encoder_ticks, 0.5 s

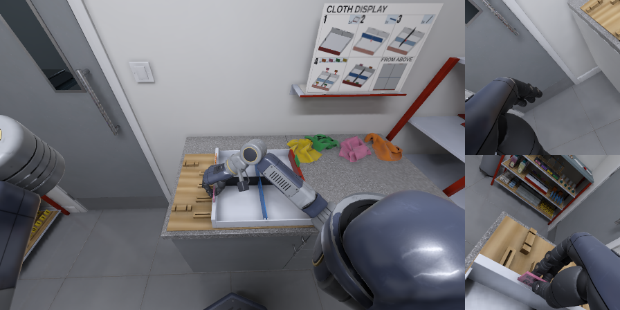R joints 58 42 -70 103 68 -78 -33, 454 -132 104, 2 9 -100, 47 88 9, 0, tips 14 40 124, 23 52 126, 4 54 125, -10 43 56, -22 41 51. L joints -7 108 85 114 -78 -109 -123, 357 383 264, 0 0 -100, -94 34 0, 96, tips 15 12 123, 21 -106 124, 4 -106 125, -13 -107 122, -28 -104 102. Torso joints 651. Base. Head -26 44. Camera 107 -36 645, 64 -32 -70, -44 -90 0
2711,2525,1247,3214,2816,1162,1668,0,14,40,124,23,52,126,4,54,125,-10,43,56,-22,41,51,1973,3276,3013,3344,1158,803,651,96,15,12,123,21,-106,124,4,-106,125,-13,-107,122,-28,-104,102,651,0,0,2048,1749,2552

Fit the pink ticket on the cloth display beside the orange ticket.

2713,2521,1244,3211,2813,1165,1662,0,22,76,104,18,31,115,5,37,115,-11,42,56,-21,40,52,1972,3276,3013,3344,1158,804,652,96,15,12,123,21,-106,124,4,-106,125,-13,-107,122,-28,-104,102,651,0,0,2048,1749,2552
